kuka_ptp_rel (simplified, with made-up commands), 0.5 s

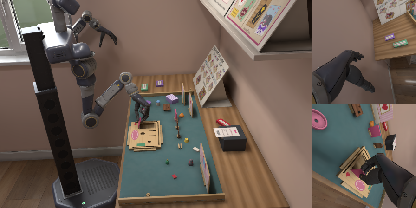R joints 44 1 -38 127 -31 -107 -10, 309 -336 869, -40 -36 -84, 89 -38 -26, 1, tips 15 38 124, 24 55 125, 6 55 125, -10 42 58, -21 41 53. L joints 91 76 -48 119 83 -98 19, 367 368 1090, 0 0 -100, -100 0 0, 96, tips 15 12 123, 21 -106 124, 4 -106 125, -13 -107 122, -28 -104 102. Torso joints 560. Base. Camera -133 -1566 1697, 35 80 -49, 90 -42 -4

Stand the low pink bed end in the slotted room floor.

R: PTP_REL {A1 -0.03, A2 -0.87, A3 0.11, A4 -0.50, A5 -0.49, A6 1.82, A7 0.46}
R: GRIP(0.0)
